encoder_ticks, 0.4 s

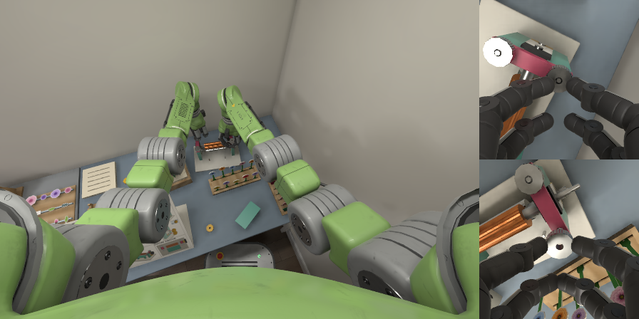R joints -24 37 26 20 152 102 -81, 583 40 143, -6 4 -100, -30 -96 -2, 18, tips 18 -16 146, 18 18 146, -18 4 145, -18 -7 145. L joints -1 36 22 25 150 98 5, 641 189 127, 1 0 -100, 83 56 0, 9, tips 19 13 146, 18 -12 146, -18 -12 146, -18 13 146. Torso joints 848. Base. Head 0 62. Camera 100 0 895, 47 0 -88, 0 -100 0
1775,2465,2341,2273,3773,3207,1128,18,18,-16,146,18,18,146,-18,4,145,-18,-7,145,2038,2454,2295,2334,3752,3168,2101,9,19,13,146,18,-12,146,-18,-12,146,-18,13,146,848,0,0,2048,2048,2753

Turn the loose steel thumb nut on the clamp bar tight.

1775,2470,2337,2272,3774,3205,1128,4,18,-7,143,21,4,140,-18,-9,139,-18,5,139,2037,2361,2408,2317,3751,3176,1467,16,19,13,146,18,-18,149,-18,-13,146,-18,13,146,847,0,0,2048,2048,2753
